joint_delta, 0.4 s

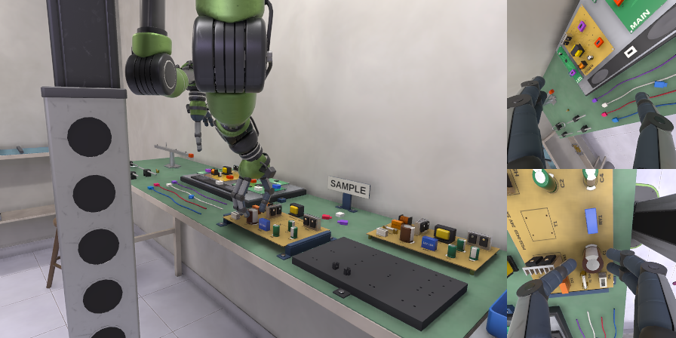R joints -64 -13 89 -37 -57 -109, 266 44 63, -2 0 -100, -99 -16 2, 43, tips 0 -31 145, 12 29 146, -12 30 147. L joints 52 -15 118 0 -110 1, 294 492 222, 33 43 -84, -52 -66 -55, 126, tips 0 75 145, 12 -74 147, -12 -74 147. Torso joints 839. Base. Camera -141 -709 342, 47 86 -19, 88 -47 1

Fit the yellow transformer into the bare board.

R587552507550500376501t500500500i500500500m500501500 L500501499500500500500 B500500500
